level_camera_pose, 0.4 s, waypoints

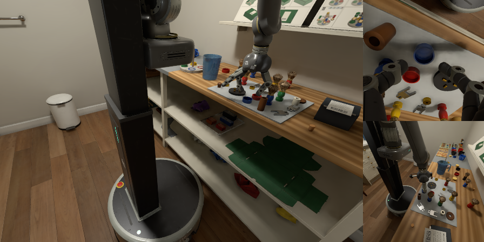R 342 303 753, 8 99 11, -84 0 54, 56, tips 0 -41 175, 30 124 157, 0 38 178, -30 125 157. Base. Camera 1226, 2 55 84, 100 -3 0
R586576438508599511416500554056t500500500i500500500m500500500r500500500 B500500500

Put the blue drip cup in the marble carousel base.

R585586438508599511416500554056i500500501
